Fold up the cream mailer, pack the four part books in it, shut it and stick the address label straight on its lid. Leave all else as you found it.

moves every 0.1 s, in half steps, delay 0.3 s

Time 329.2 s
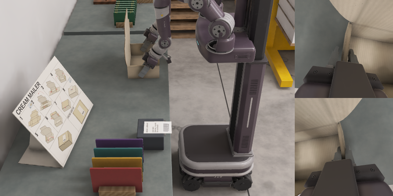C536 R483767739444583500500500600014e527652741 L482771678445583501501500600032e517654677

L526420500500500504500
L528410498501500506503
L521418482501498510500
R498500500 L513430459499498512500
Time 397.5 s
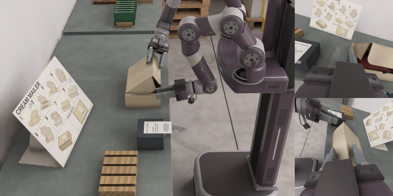C536 R499738646477547415411454498055e545651691 L502745594402520503502491600026e537670598

Re506512497 L509500461532508493500
R500502502 L503500492
R500500502500500500500 L500498504502502500500
hold
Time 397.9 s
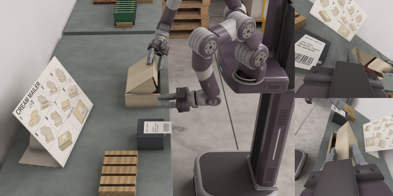C536 R499741646476547415422439488051e544653692 L504743576404523518506456590026e546664560

hold
R506510501503496508497 L515502465534506495500
R510522501505492516496 L532506429569514488500
R514530501506492518500 L559510411585518483500
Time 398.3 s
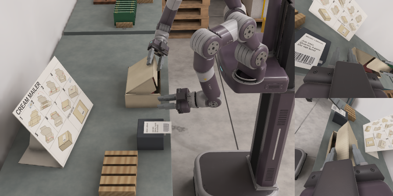C536 R499741646477547415422438488051e545653691 L504743576405523520507455589026e547664557

R514530499503494512495 L577516415585520483500
R512524499499502494500 L582528425585520483500
R514516499494512474513 L577540433583520483500
R518518500491520463500 L560540451567516486500
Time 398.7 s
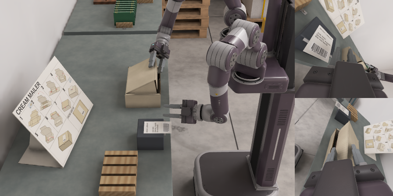C536 R501745646476547415430431482046e544656692 L512745562409518538508418557026e559666537

R522522502490526455507 L539530469547510490500
R522526500487530445500 L519514486524506494500
R518526496485530441506 L506504499508502497500
R512526495485528445500
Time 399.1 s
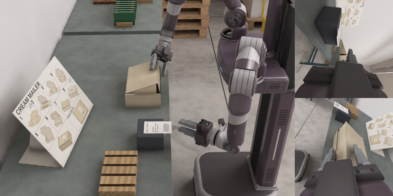C536 R504749646476546415417444493066e543659692 L526753549417502555502400507026e575682519

R507528493488524455500 L502498502
R506518496494514474500 L502498500
R504506500499504490500
hold
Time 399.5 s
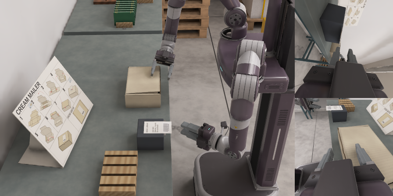C536 R507755645476546415403481517073e540662692 L528754548417500556500400500026e577686518

hold
R500502502
hold
hold
R502502502
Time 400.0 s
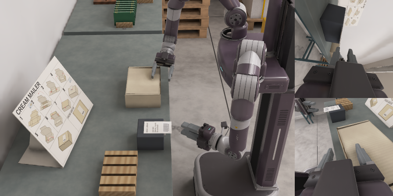C536 R507756644476547415403489521073e539664692 L528754548417500556500400500026e577686518

hold
L500496504
hold
L500498502
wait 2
R481484512506500496487 L487508509
R458466526511498489465 L471518519
R437450542515496485500 L456518528
